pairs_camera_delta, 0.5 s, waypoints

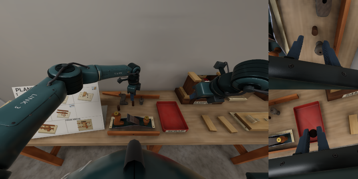R 282 34 415, 0 32 95, 100 0 0, 17. L -6 49 627, -1 76 65, 26 -63 74, 45. Base. Head 0 41. Camera 555, 0 -75 -66

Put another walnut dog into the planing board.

R: position x=+0 y=+0 z=+0 grip=-16 | L: position x=+2 y=+42 z=+43 rotation rx=+0.4 ry=-0.3 rz=-0.4 | base forward=+0 left=+0 turn_left=+0.0
